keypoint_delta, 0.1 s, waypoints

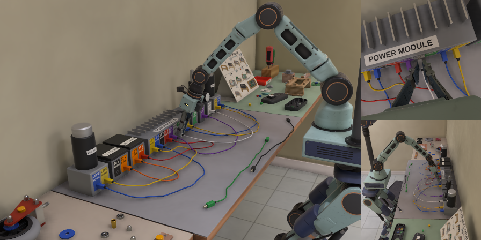R -18 608 1615, -33 93 19, 49 0 87, 12. Base. Camera 661, -1 33 95, 100 3 0

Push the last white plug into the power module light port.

R495500504504500510492500490 B500500500
